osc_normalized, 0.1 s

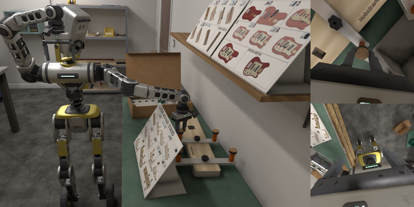R 278 22 512, 0 0 -100, 0 -100 0, 110. L 357 638 118, 1 0 -100, 43 -90 0, 38. Base. Camera 1399 328 783, -90 14 -42, 13 99 4

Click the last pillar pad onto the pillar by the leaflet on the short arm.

[0.000, 0.000, 0.000, 0.000, 0.000, 0.000, -1.00, 0.000, 0.000, 0.000, 0.000, 0.000, 0.000, 0.06, 0.000, 0.000, 0.000]
